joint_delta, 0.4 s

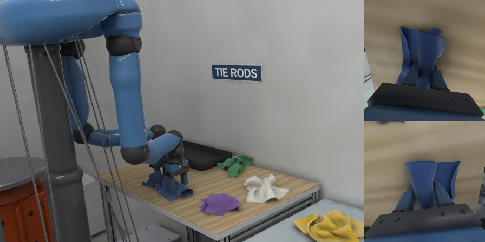R joints -29 -8 96 0 -88 -60, 345 -68 875, 0 0 -100, -100 2 0, 50. L joints -31 -6 96 0 -89 -60, 349 55 881, 0 0 -100, 100 -1 0, 31. Torso joints 845. Base. Camera -632 -1452 1544, 58 78 -22, 79 -61 -9

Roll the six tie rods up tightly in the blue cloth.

R501501499500499499500 L500502493499504500494 B500500500
